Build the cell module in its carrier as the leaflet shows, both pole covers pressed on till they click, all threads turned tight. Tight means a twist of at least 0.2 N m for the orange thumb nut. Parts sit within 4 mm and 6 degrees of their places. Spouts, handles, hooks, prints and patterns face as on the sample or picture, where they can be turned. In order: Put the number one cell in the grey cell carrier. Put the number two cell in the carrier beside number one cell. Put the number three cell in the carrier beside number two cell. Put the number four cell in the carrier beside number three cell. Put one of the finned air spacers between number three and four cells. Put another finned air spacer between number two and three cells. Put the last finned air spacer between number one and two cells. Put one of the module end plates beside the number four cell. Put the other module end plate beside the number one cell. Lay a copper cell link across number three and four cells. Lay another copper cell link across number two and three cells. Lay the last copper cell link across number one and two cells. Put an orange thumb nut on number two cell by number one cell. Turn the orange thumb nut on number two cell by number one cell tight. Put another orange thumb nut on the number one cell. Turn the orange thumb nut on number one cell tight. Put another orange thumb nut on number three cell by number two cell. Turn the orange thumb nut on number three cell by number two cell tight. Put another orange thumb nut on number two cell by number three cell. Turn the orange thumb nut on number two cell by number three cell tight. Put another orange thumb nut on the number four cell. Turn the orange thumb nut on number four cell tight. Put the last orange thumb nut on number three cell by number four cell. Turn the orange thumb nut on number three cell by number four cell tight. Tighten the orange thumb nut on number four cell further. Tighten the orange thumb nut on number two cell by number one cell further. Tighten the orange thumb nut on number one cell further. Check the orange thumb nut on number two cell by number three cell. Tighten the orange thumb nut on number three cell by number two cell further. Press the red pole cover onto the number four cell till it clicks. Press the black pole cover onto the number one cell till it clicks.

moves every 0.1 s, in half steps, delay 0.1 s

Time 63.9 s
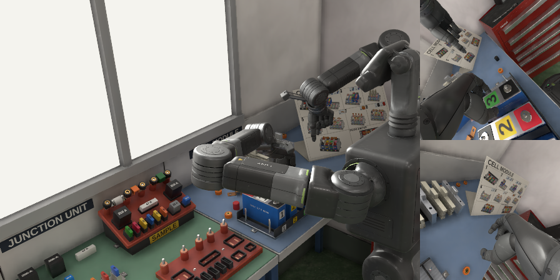C524 R582665612500600499545501589024t515519624i515574625m506544574r490540566l478539559e643592610 L549685574502600499428501431020t515477624i515429625m506456563r490457556l478459551e490626493

hold
L501502499
L501512499
L500518497
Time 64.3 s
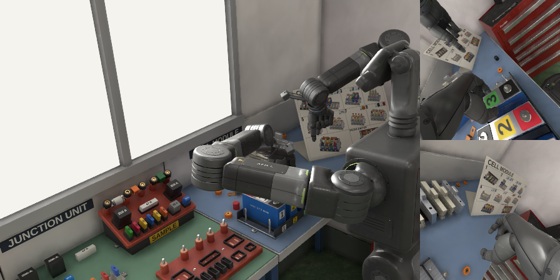C524 R583665612499600499545501589024t515519624i515574625m506544574r490540566l478539559e643592610 L549686574502600500428501431020t515477624i515429625m506456563r490457556l478459551e490627493

L500512497
L501504499
hold
hold
